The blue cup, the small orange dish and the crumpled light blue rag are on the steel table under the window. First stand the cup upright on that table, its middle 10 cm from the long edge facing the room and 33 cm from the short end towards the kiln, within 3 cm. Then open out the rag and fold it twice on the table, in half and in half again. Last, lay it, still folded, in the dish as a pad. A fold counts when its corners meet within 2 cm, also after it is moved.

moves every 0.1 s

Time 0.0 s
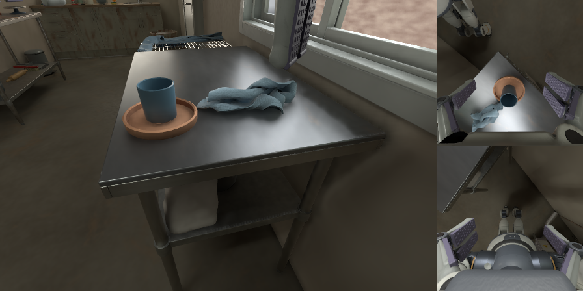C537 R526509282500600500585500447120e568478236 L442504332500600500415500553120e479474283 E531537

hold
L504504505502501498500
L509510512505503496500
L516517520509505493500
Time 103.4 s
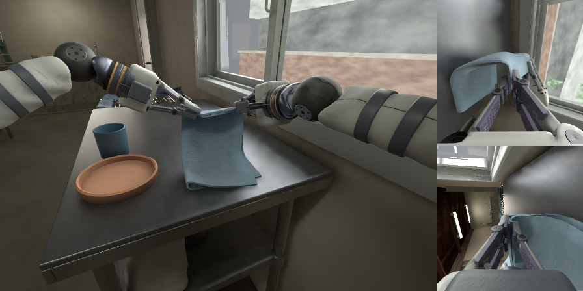C525 R517534386465529589511596473005e571524275 L484533374584547528545412515005e402531305 E521525

R496516511497500499500 L495517510499500504500
R500511503 L499512503
hold
hold
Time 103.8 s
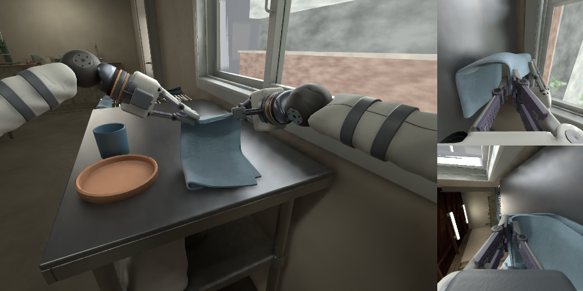C525 R517538387466531588511595471005e567526276 L483537376582550528547413516005e403531306 E521525

hold
hold
R502494496499500499500 L501494496497499498500
R503487492498500499500 L502487491493498495500
R505479487496500499500 L504480487490496492500
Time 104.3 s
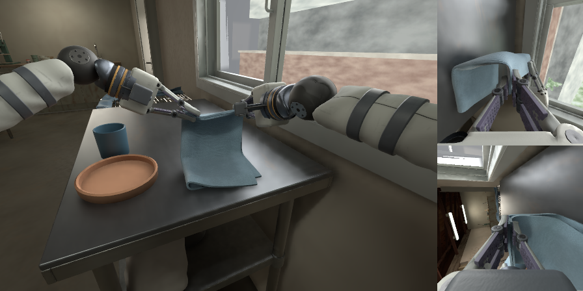C525 R517534385466533588512594469005e568524275 L484533374584548526543412522005e403531306 E521525

R506476485495500498500 L505476485487495490500
R507474484495500498500 L506474484486495489500
R507473483495501498500 L506473484485495489500
R507473482494501497500 L507473484485495489500
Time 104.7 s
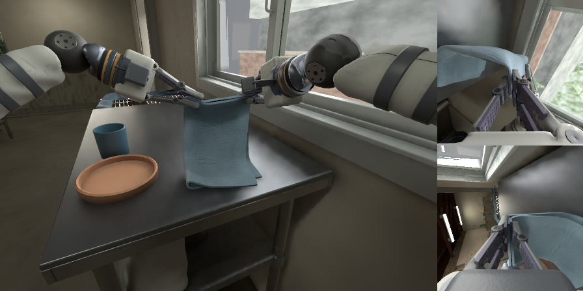C525 R520524379468539586514592463005e571517272 L487523367588540524528414542005e401529304 E521525

R507473482494501497500 L507473483484495488500e496499496
R507474482493500498500 L507475482484496488500e496500497
R508475481493500498500 L507477482484496489500
R508477480493500497500 L508478482484497490500
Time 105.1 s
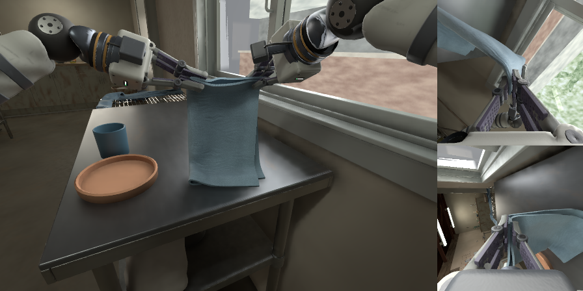C525 R523514371469548582517588455005e572510269 L490513360592531522512422562005e399528302 E521525

R509477479493500497500 L508477480484497489500
R509480478493500497500 L508480479483497489500
R509481478492500497500 L508482479483497490500
R510481477492500497500 L509483478483498490500
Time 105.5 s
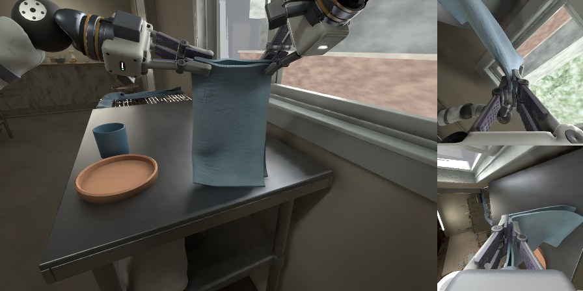C525 R527505362471557577520582447005e573503265 L493504352595523520499439579005e397527300 E521525

R510482476492500497500 L509484478484498490500
R511484474492500497500 L510485476483498491500
R512485472491500497500 L511486474483499491500
R514487468491500496500 L513488470483499491500
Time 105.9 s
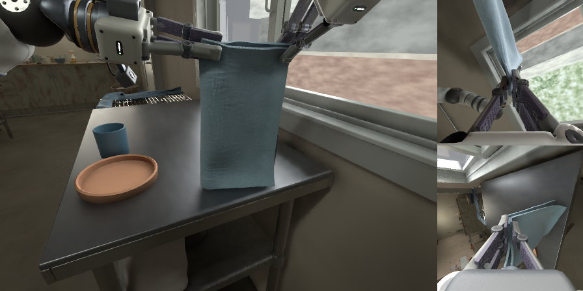C525 R531499351474566571523575438005e573498261 L497499341597515518490460591005e395526298 E521525

R515489465491500496500 L514490466482499492500
R517491461491500496500 L516493462482500493500
R518494460491500497500 L517495461483501494500
R516497466493500497500 L515497467487501495500
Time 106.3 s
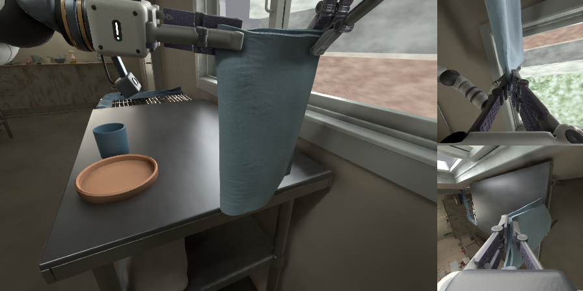C525 R538496336477574564526568431005e579493254 L504496326598510515487484598005e393524295 E521525

R512498474494500498500 L511498476490501496500
R506499485 L505499487
hold
hold
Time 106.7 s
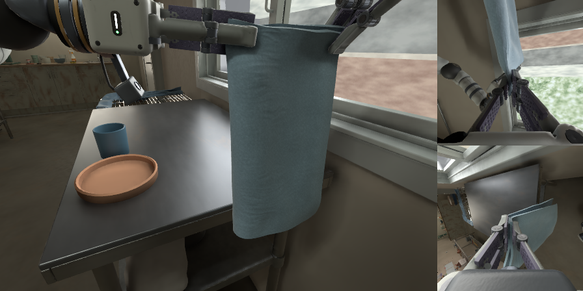C525 R540495331478576561526565428005e582492251 L506495321599508514487491599005e393523295 E521525

hold
hold
hold
L500501500
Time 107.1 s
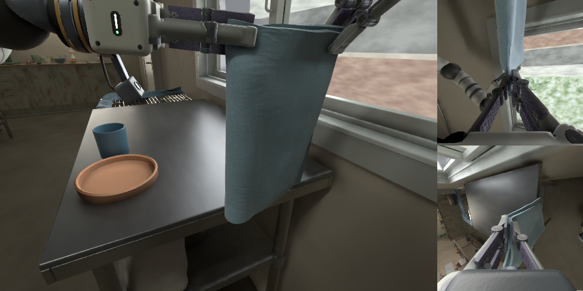C525 R540495331478576561526565428005e582492251 L506495321599508514487491599005e393523295 E521525

hold
hold
hold
hold
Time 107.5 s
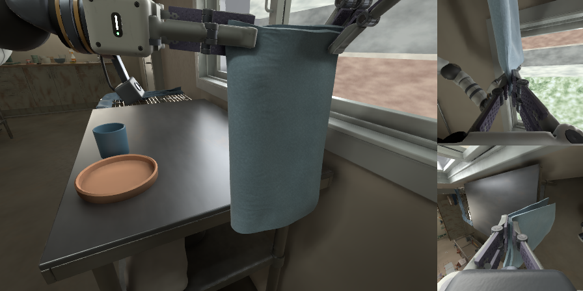C525 R540495331478576561526565428005e582492251 L506496321599508514487491599005e393523295 E521525

hold
hold
hold
hold
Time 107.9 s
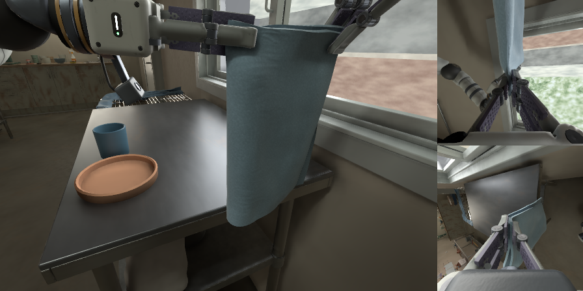C525 R540495331478576561526565428005e582492251 L506496321599508514487491599005e393523295 E521525

hold
hold
hold
hold
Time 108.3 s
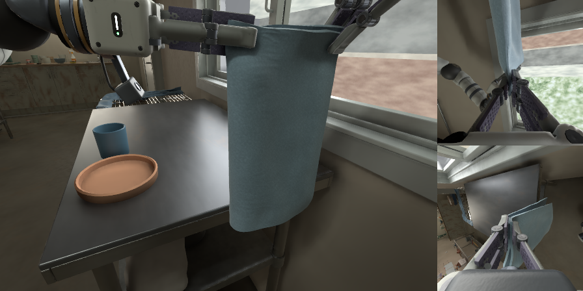C525 R540495331478576561526565428005e582492251 L506496321599508514487491599005e393523295 E521525

hold
hold
hold
hold
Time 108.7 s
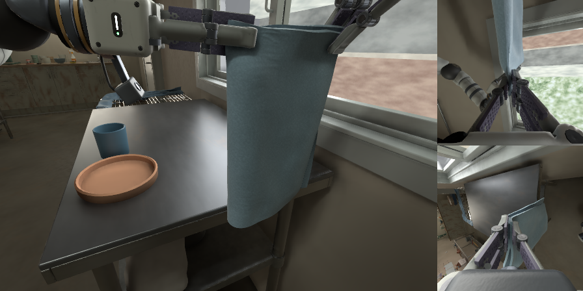C525 R540495331478576561526565428005e582492251 L506496321599508514487491599005e393523295 E521525

hold
hold
hold
hold
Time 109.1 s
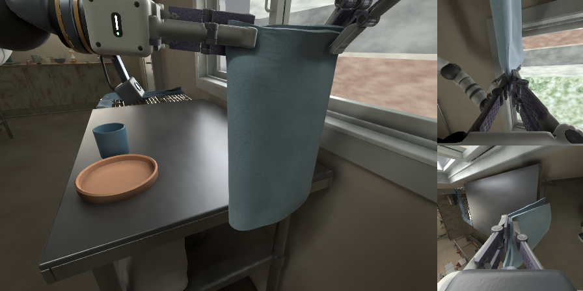C525 R540495331478576561526565428005e582492251 L506496321599508514487491599005e393523295 E521525

hold
hold
hold
hold
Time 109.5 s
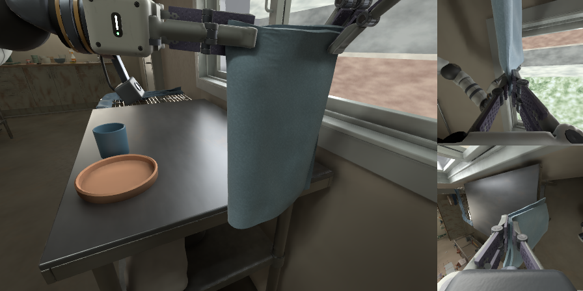C525 R540495331478576561526565428005e582492251 L506496321599508514487491599005e393523295 E521525

hold
hold
hold
hold
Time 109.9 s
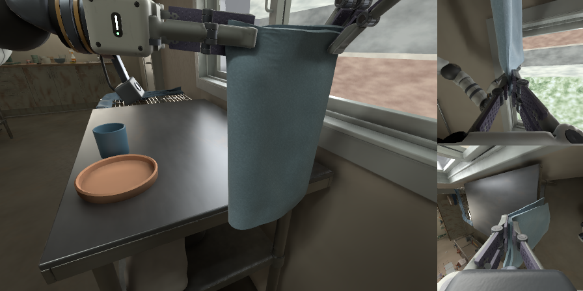C525 R540495331478576561526565428005e582492251 L506496321599508514487491599005e393523295 E521525

hold
hold
hold
hold
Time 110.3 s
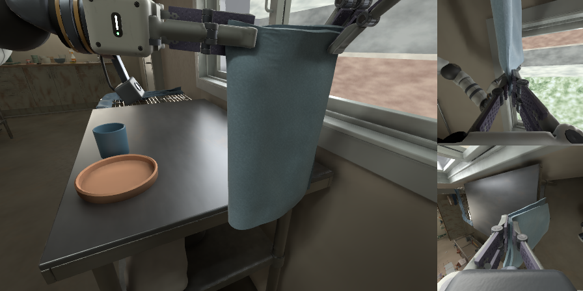C525 R540495331478576561526565428005e582492251 L506496321599508514487491599005e393523295 E521525

hold
hold
hold
hold
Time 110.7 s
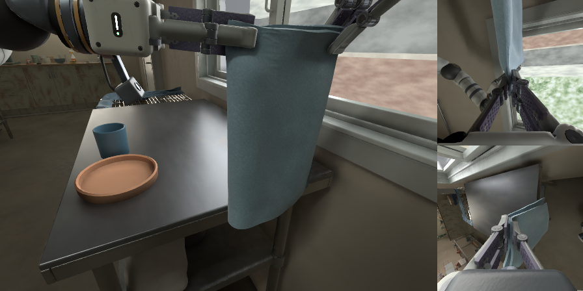C525 R540495331478576561526565428005e582492251 L506496321599508514487491599005e393523295 E521525

hold
hold
hold
hold
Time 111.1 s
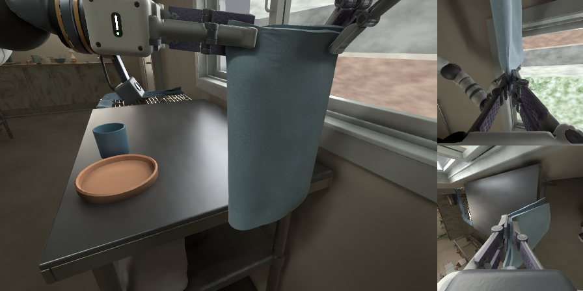C525 R540495331478576561526565428005e582492251 L506496321599508514487491599005e393523295 E521525

hold
hold
hold
hold
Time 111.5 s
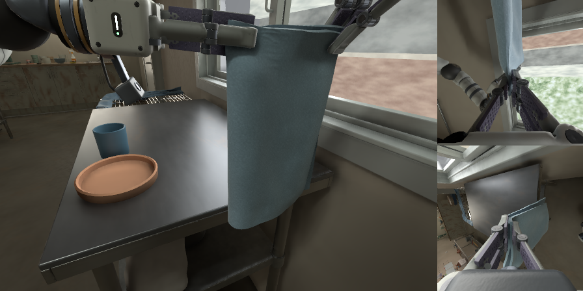C525 R540495331478576561526565428005e582492251 L506496321599508514487491599005e393523295 E521525

hold
R498512497496500498500 L497512497499499500500
R494524494492500497500 L494524494
R491532494491500496500 L492533493
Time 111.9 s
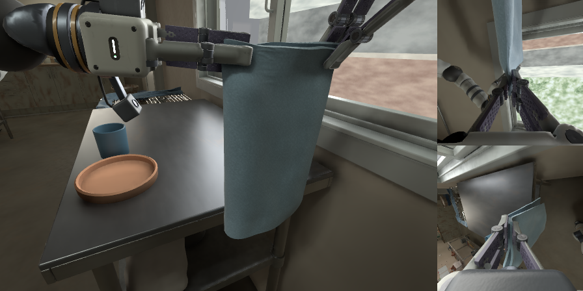C525 R538501329480580556528559425005e582493252 L505502320599508515486491599005e391525293 E521525

R490532496491499497500 L491534496
R489531504493499498500 L489531504
R487527513495500499500 L486527513
R484522521 L484523521499500501500
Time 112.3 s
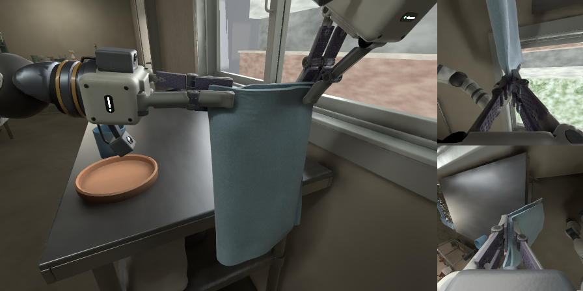C525 R534513332482585548530552420005e580496256 L500514323599508515486491599005e386532288 E521525

R484518526500500500500 L484519526
R485514530503500501500 L484514530
R485510531505500502500 L485510532
R485508532507500502500 L485508533
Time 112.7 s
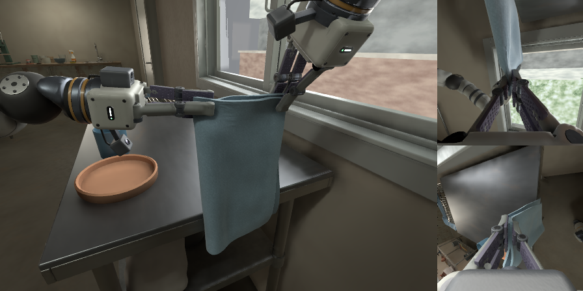C525 R527519344480584551529555422005e572499263 L493520335599509514486492599005e385535288 E521525

R485507533507500502500 L485507533
R486506533507500502500 L485506533
R486506532508500503500 L485506533
R487505529508500503500 L487506529
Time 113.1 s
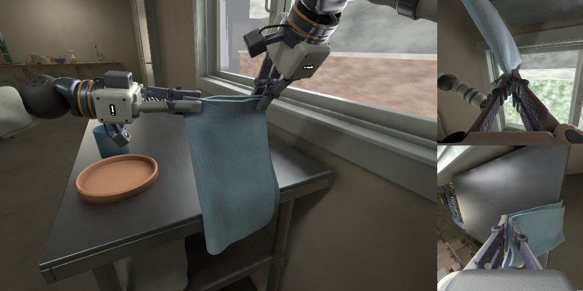C525 R522522358478578558528563427005e564504268 L487522349599509514487492599005e388535291 E521525

R489504524506500502500 L489505524
R494501515504501501500 L494503514
hold
R500498501
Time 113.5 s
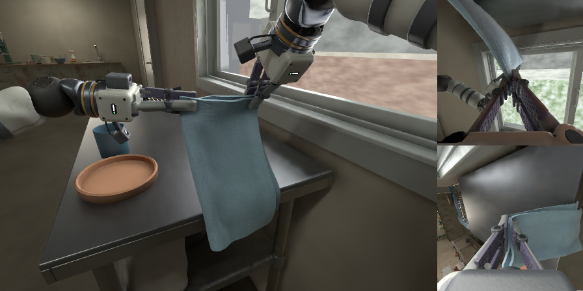C525 R520523363477575562526566429005e559506271 L485523354599509515486492599005e389535293 E521525

hold
hold
hold
hold
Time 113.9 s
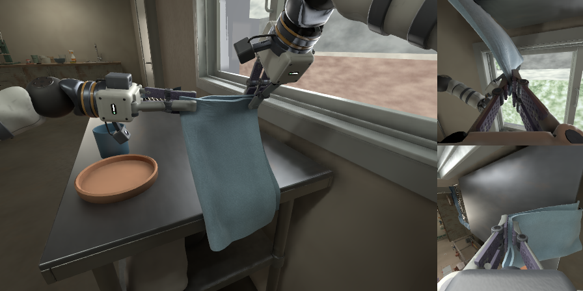C525 R519523363477575562526566430005e559506271 L485523353598509515486492599005e389535293 E521525

hold
hold
hold
hold
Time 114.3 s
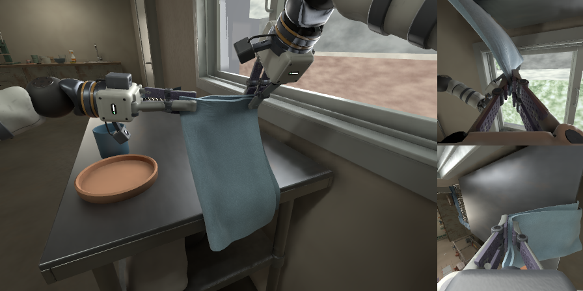C525 R519523363477575562526566430005e559506271 L485523353598509515486492599005e389535293 E521525

hold
hold
hold
hold
R496502509505500502500 L496501509
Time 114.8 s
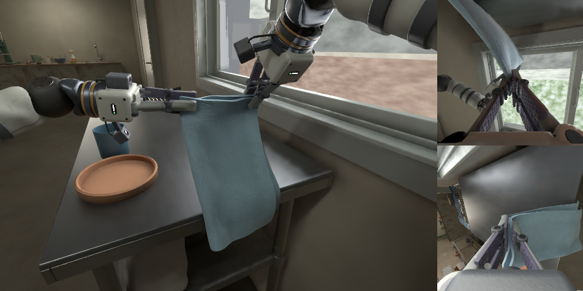C525 R519523363477575562526566430005e559506271 L485523353598509515486492599005e389535293 E521525

R492504518508499504500 L491503519500501500500
R490507524510499504500 L489506525
R489507526510500504500 L488507527e512506514
R488507526510501504500 L488506527e512508513
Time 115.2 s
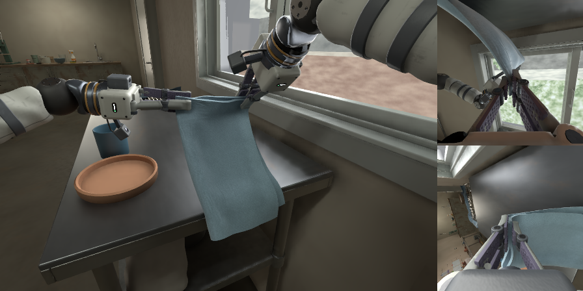C525 R516525371473566570523575438005e557510273 L482525362599509513487491599005e393536297 E521525

R488508526510500504500 L488507526e512509512
R490512524508500503500 L490511523502499500500e511508511
R493516519506500502500 L493516518504500501500e509510508
R495517512503501501500 L495518511505500502500e505510504
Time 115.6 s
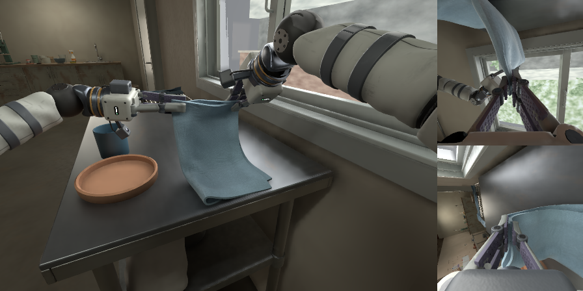C525 R512530380471558576520582446005e551516276 L477529372599509514487488598005e398539302 E521525

R498518505500500500500 L498519504505500502500e501511501
R500510501499500499500 L499511500504500501500e499507499
L500504499502500501500
hold
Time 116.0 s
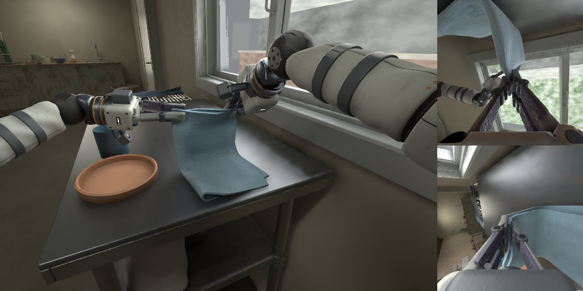C525 R511535382472558576521581445005e550518277 L477534373598510514488483598005e398542302 E521525

hold
hold
hold
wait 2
R502501497 L502502495504501501500
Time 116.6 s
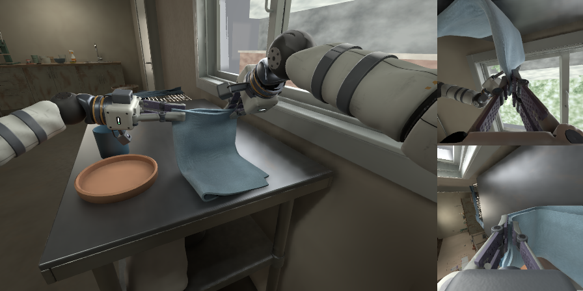C525 R511535382472559576521581445005e550518277 L477534373598510514488483598005e398542302 E521525

R504503492 L505503490509502503500
R507504486 L507504484514502504500
R508504482 L509504480517503505500
R509505480499500501500 L508505479518504506500
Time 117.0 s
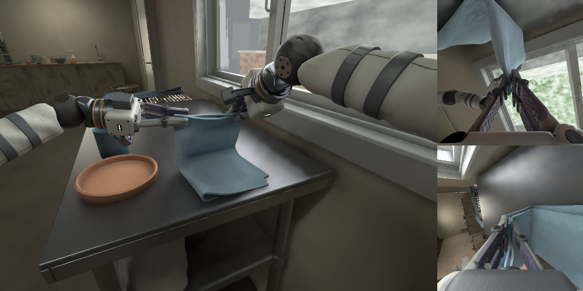C525 R513536377472558576521581446005e562516275 L480536367598513514491466594005e395542299 E521525

R508506481 L508506480519504507500
R508508482500500500500 L508508482519504507500
R507509483 L508509482518504508500
R507509484501501501500 L507509483518504508500
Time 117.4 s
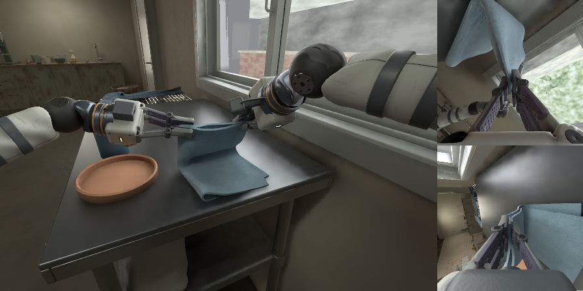C525 R517539369472558577520582446005e572515271 L483539359597519513500442581005e392542296 E521525

R506510485 L506510485518504508500
R506511485501500501500 L506511485517504509500
R506512486501500501500 L506512486517503509500
R506512486502501501500 L506512486518503509500
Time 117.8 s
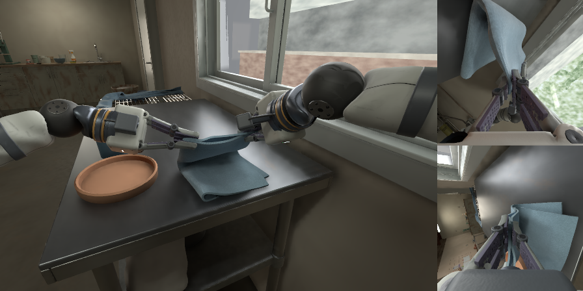C525 R519544363472556578518583447005e580514267 L485543353595527514512424564005e389541293 E521525

R505513486502502501500 L505514486517503510500
R505514487503501501500 L505515487517503511500
R505516487503501501500 L505516488517503511500
R505518488503502501500 L505516488516502511500
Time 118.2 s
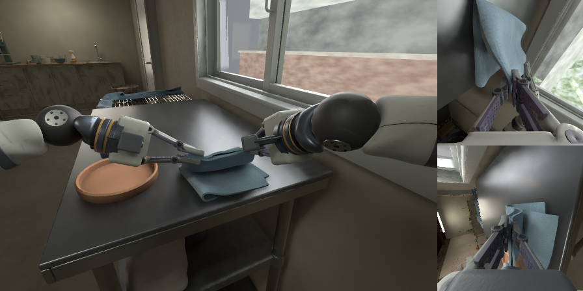C525 R521549357473552581516585450005e586516265 L488549348591536518525413543005e387541291 E521525

R505518488503502501500e513515497 L505518488516502512500
R505519488503502501500e512518498 L505520489515502512500
R505520489503502501500 L505521490514501512500
R503519492503501501500 L504518492510501511500
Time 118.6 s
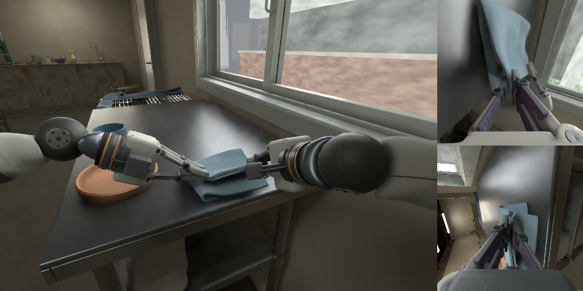C525 R523557352475548584514588454005e591523263 L490558343585546526540411523005e386540289 E521525

R502514494502501501500 L502513495507501508500
R501508497 L501507498504501505500
L500503499502500502500
hold
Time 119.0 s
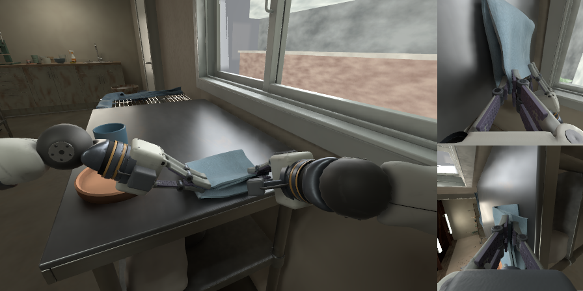C525 R524561351475547585513588455005e593526263 L490561342582550528547413517005e386540290 E521525

L500500500
hold
R500498501500500500514 L501498500500500500515
R500496502 L502495501
R500496502 L503495501
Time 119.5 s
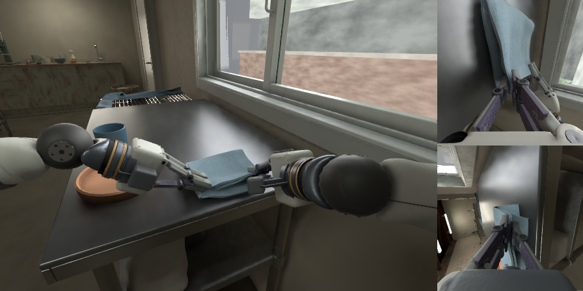C525 R524561351475547585513588455005e592525263 L491560342582550529547413517005e387540290 E521525

R499497501
R501499496 L496497498
R503499489 L488493496
R505499483 L483487494501501501500
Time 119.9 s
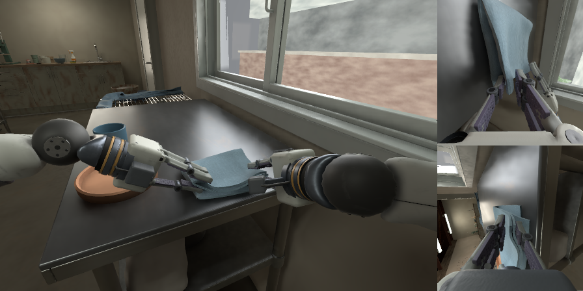C525 R524560350475547585513588455019e594525262 L489558341582550529547413517020e386540289 E521525

R506499481 L482484494502503503500
R502498482 L487482498503506505500
R497495484498500499500 L496480503505509509500
R492492486 L503479507508511511500
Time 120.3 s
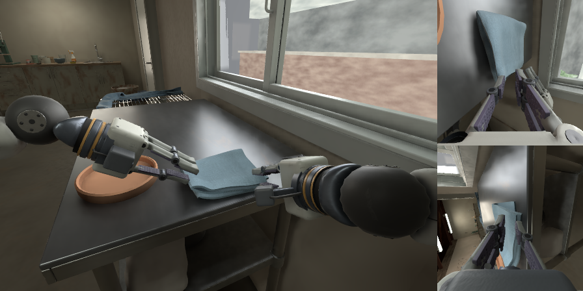C525 R525559342475547585513588455019e597524259 L484551340580554525554416509020e385538288 E521525

R489491488497500498500 L508480509509512512500e522496529
R490493492 L511485510508512512500e526496531
L515490512508512513500
L518493513509512513500
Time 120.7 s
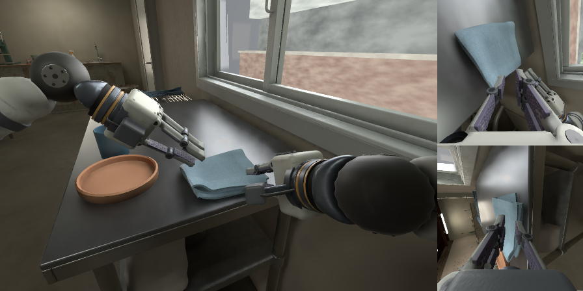C525 R521556339476550583515587452019e595520260 L488545345574565519567427489020e395536300 E521525

R501501500 L520497514509512512500
L520497515509512512500
L521497515509512512500
L521498514509512512500
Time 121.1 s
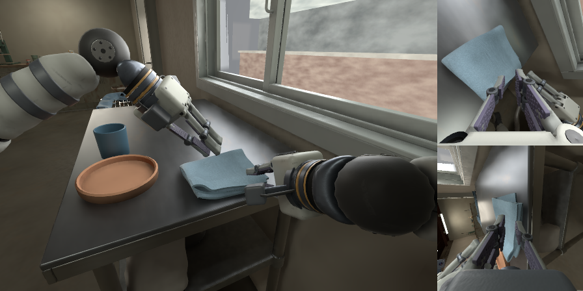C525 R521556339476550583515587452019e595520260 L496543350564575515575442467020e409532310 E521525

L521500513509512512500
L521500514509512513500
L521501514509512512500
L521502513509512512500
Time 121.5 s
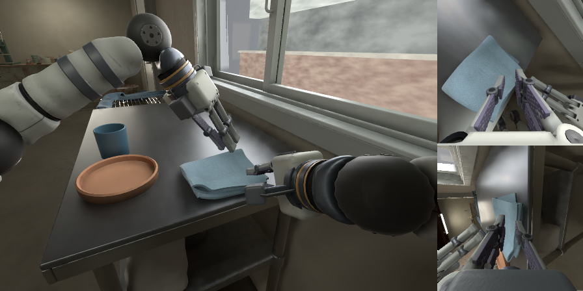C525 R521556339476550583515587452019e595520260 L505543356553584514576461448020e424527316 E521525

L520504513510512512500
L521505513510512512500
L521506512509512512500
L520508512509512512500
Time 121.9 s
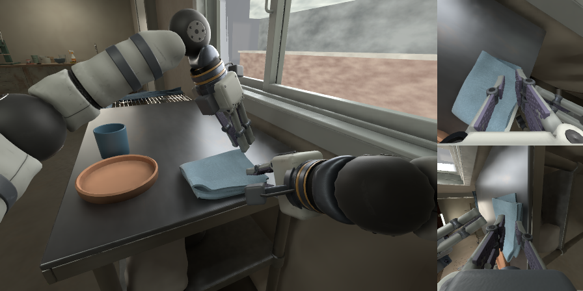C525 R521556339476550583515587452019e595520260 L514545361540590516570481431020e440522318 E521525

L520509512510512512500
L520511511510512512500
L520511511509512512500
L520511511509512512500
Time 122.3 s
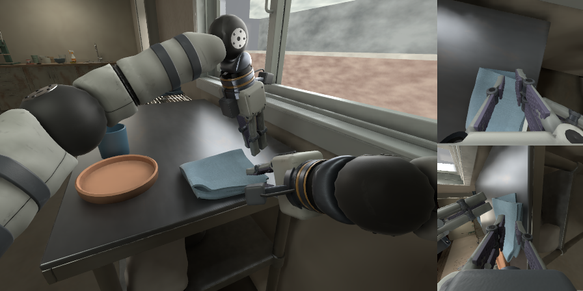C525 R521556339476550583515587452019e595520260 L522549365527594522557502418020e454520317 E521525

L520511511509511511500
L517510510509510510500
L513508508507508508500
L508505506504505505500
